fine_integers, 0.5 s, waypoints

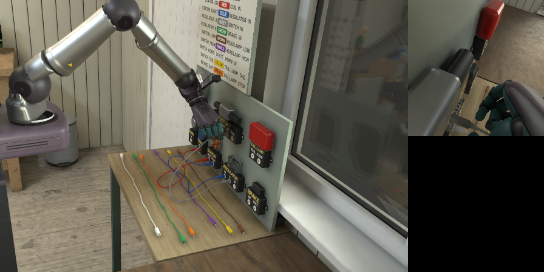R 624 -174 204, 37 -4 -93, -12 -99 0, 8, tips 18 30 106, 18 64 108, 6 43 74, -10 41 64, -22 39 58. Base. Camera -86 -1220 742, 49 78 -39, 86 -50 7
62447,-17445,20428,30571,-1894,5899,807,1782,3039,10641,1759,6360,10812,611,4333,7396,-988,4095,6435,-2157,3923,5809,0,0,0

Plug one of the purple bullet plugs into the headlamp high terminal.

60638,-17527,21870,30556,-1961,5895,1171,1689,2796,10640,1680,6644,10788,596,4369,7451,-988,3995,6599,-2152,3930,5904,0,0,0
